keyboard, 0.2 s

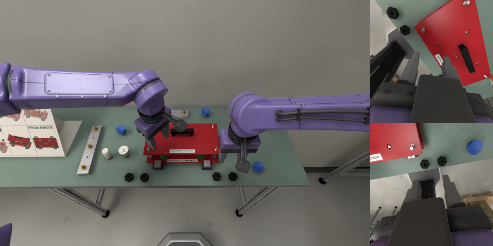R 142 478 243, 1 100 0, 100 -1 1, 46. L -84 464 300, 1 100 1, 65 -1 76, 47. Base. Head 0 52. Camera 638, 0 78 62, 100 0 0

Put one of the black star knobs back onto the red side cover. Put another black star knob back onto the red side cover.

R> a9 f26 s1 L> a31 f2 s30 e14
